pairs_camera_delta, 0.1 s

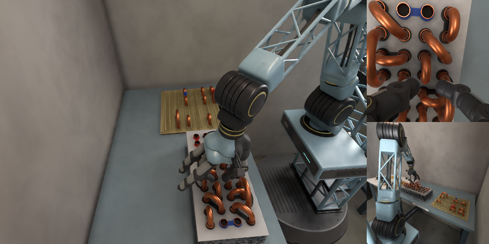R 102 157 621, -6 77 64, -100 0 -9, 20, tips 0 -23 175, 30 108 170, 0 21 178, -30 102 173. Base. Camera 694, -5 -75 -66

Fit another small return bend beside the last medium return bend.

position x=+1 y=-43 z=+18 grip=+13 thumb thumb_x=+0 thumb_y=-7 thumb_z=+0 index index_x=+0 index_y=+10 index_z=-8 middle middle_x=+0 middle_y=+7 middle_z=+0 ring ring_x=+0 ring_y=+15 ring_z=-10 | base forward=+0 left=+0 turn_left=+0.0
